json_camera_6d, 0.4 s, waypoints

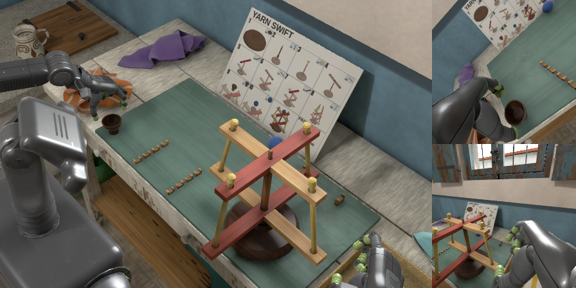R 225 205 902, -38 6 92, 59 -75 29, 33, tips 15 13 110, 15 80 110, 7 43 74, -10 40 66, -21 39 60. L -312 -98 1504, 0 69 73, -80 43 -41, 72, tips 15 -3 125, 23 -90 125, 6 -90 125, -10 -40 66, -21 -39 60. Base. Camera 1119, 0 -69 -72
{"right": {"position": [0.225, 0.205, 0.902], "rotation": [-0.711, -0.655, -0.255, 0.589, -0.753, 0.292], "gripper": 0.033, "thumb": [0.015, 0.013, 0.110], "index": [0.015, 0.080, 0.110], "middle": [0.007, 0.043, 0.074], "ring": [-0.010, 0.040, 0.066], "little": [-0.021, 0.039, 0.060]}, "left": {"position": [-0.312, -0.098, 1.504], "rotation": [0.600, 0.580, -0.550, -0.800, 0.435, -0.414], "gripper": 0.072, "thumb": [0.015, -0.003, 0.125], "index": [0.023, -0.090, 0.125], "middle": [0.006, -0.090, 0.125], "ring": [-0.010, -0.040, 0.066], "little": [-0.021, -0.039, 0.060]}, "base": [0.000, 0.000, 0.000]}

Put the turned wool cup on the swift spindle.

{"right": {"position": [0.225, 0.205, 0.902], "rotation": [-0.712, -0.655, -0.255, 0.589, -0.754, 0.292], "gripper": 0.033, "thumb": [0.015, 0.013, 0.110], "index": [0.016, 0.081, 0.111], "middle": [0.007, 0.044, 0.073], "ring": [-0.010, 0.040, 0.066], "little": [-0.021, 0.039, 0.060]}, "left": {"position": [-0.312, -0.070, 1.532], "rotation": [0.601, 0.580, -0.551, -0.799, 0.435, -0.415], "gripper": 0.072, "thumb": [0.015, -0.003, 0.125], "index": [0.023, -0.090, 0.125], "middle": [0.006, -0.090, 0.125], "ring": [-0.010, -0.040, 0.066], "little": [-0.021, -0.039, 0.060]}, "base": [0.000, 0.000, 0.000]}
